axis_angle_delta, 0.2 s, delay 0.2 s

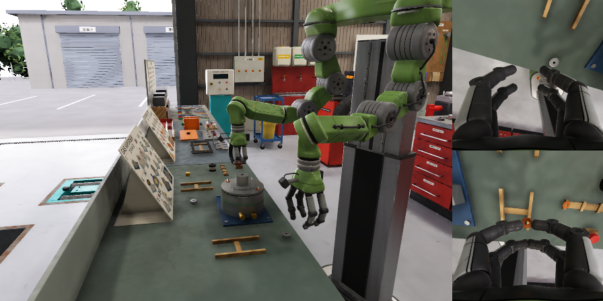R 424 -300 87, 0 -1 -100, -23 -97 1, 10, tips 18 -13 131, 18 13 131, -18 6 131, -18 -6 131. L 539 237 100, 0 0 -100, -8 -100 0, 37, tips 19 27 146, 18 -26 147, -18 -26 147, -18 27 146. Base. Camera 1107 794 519, -48 -84 -28, -87 50 -1

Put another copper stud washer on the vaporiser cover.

right position: 2.5 9.4 2.8; rotation: 0.53 -0.02 0.85 1.1; gripper: 0.0; thumb: 0.0 0.3 -0.2; index: 0.0 -0.5 -0.3; middle: 0.0 -0.7 -0.3; ring: 0.0 0.7 -0.3
left position: 0.0 0.0 0.0; rotation: -0.98 -0.19 0.02 0.1; gripper: 3.8; thumb: 0.0 0.0 0.0; index: 0.0 -0.1 0.0; middle: 0.0 0.0 0.0; ring: 0.0 0.0 0.0
base: 0.0 0.0 0.0
